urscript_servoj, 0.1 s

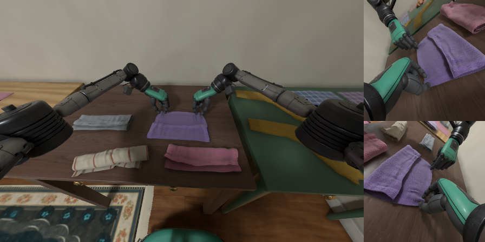R joints 93 18 -81 45 116 -72 -65, 642 -56 789, -9 3 -100, 7 100 2, 3, tips 15 35 125, 15 62 125, 6 44 74, -10 40 66, -21 39 60. L joints 90 27 -75 48 113 -76 -73, 645 131 787, -4 -4 -100, -3 100 -4, 7, tips 15 -30 124, 15 -61 125, 7 -44 74, -10 -40 66, -21 -39 60. Torso joints 153. Base. Head 3 32. Camera 195 5 1192, 69 4 -72, 5 -100 -1
servoj([1.6218, 0.3220, -1.4222, 0.7906, 2.0199, -1.2593, -1.1317]) # right
rq_move(248) # right
set_thumb([0.015, 0.035, 0.125]) # right
set_index([0.015, 0.062, 0.125]) # right
set_middle([0.006, 0.044, 0.074]) # right
set_ring([-0.010, 0.040, 0.066]) # right
set_little([-0.021, 0.039, 0.060]) # right
servoj([1.5691, 0.4667, -1.3136, 0.8311, 1.9791, -1.3333, -1.2815]) # left
rq_move(237) # left
set_thumb([0.015, -0.030, 0.124]) # left
set_index([0.015, -0.061, 0.125]) # left
set_middle([0.007, -0.044, 0.074]) # left
set_ring([-0.010, -0.040, 0.066]) # left
set_little([-0.021, -0.039, 0.060]) # left
set_torso([0.153])
set_base([0.000, 0.000, 0.0000])
set_head([0.0518, 0.5575])

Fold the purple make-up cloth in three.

servoj([1.6221, 0.3071, -1.4207, 0.7748, 2.0182, -1.2593, -1.1333]) # right
rq_move(254) # right
set_thumb([0.015, 0.040, 0.125]) # right
set_index([0.016, 0.057, 0.125]) # right
set_middle([0.006, 0.044, 0.075]) # right
servoj([1.5673, 0.4569, -1.3127, 0.8246, 1.9776, -1.3300, -1.2810]) # left
rq_move(251) # left
set_thumb([0.015, -0.034, 0.124]) # left
set_index([0.016, -0.057, 0.125]) # left
set_ring([-0.010, -0.040, 0.065]) # left
set_little([-0.021, -0.039, 0.059]) # left
set_base([0.000, 0.000, -0.0001])
